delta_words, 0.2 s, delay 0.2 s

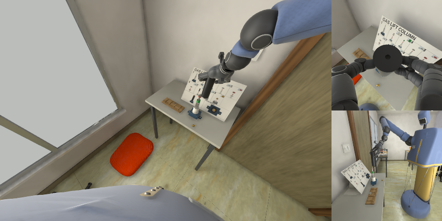R 262 361 571, 4 74 67, 100 -1 -6, 43, tips 0 -35 160, 15 31 160, -15 30 160. Base. Camera 717, 0 74 67, 100 1 0

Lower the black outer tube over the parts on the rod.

R left 21 away 31 ccw 5 close 15t500512496i500490497m500490496 B500500500
